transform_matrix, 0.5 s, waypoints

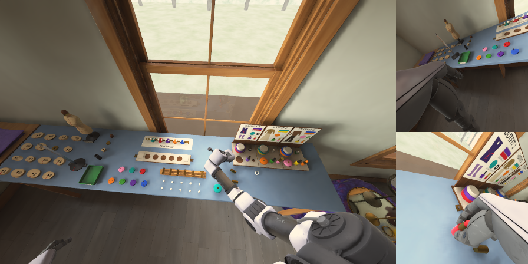R 425 -424 46, 0 0 -100, -1 -100 0, 13, tips 14 33 124, 22 61 126, 5 60 125, -12 41 58, -27 39 53. L 430 401 239, 0 0 -100, -100 0 0, 96, tips 15 12 123, 26 -105 124, 5 -106 125, -16 -106 122, -40 -102 103. Base. Camera 219 -43 908, 47 -35 -81, -59 -81 0
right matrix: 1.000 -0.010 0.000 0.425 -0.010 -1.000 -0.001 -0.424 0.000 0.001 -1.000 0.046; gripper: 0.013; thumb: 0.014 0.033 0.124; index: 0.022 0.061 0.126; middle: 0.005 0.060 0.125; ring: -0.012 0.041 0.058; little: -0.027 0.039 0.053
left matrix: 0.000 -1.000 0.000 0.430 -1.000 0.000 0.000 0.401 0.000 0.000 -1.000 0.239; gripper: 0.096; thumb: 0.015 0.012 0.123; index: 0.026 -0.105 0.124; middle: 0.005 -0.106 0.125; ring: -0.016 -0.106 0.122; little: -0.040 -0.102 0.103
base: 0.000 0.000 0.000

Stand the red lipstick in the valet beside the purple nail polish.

right matrix: 0.998 0.067 -0.006 0.362 0.067 -0.998 0.001 -0.513 -0.006 -0.001 -1.000 0.109; gripper: 0.000; thumb: 0.016 0.044 0.121; index: 0.021 0.053 0.124; middle: 0.005 0.055 0.123; ring: -0.012 0.042 0.056; little: -0.027 0.040 0.051
left matrix: 0.000 -1.000 0.000 0.430 -1.000 0.000 -0.001 0.400 0.001 0.000 -1.000 0.239
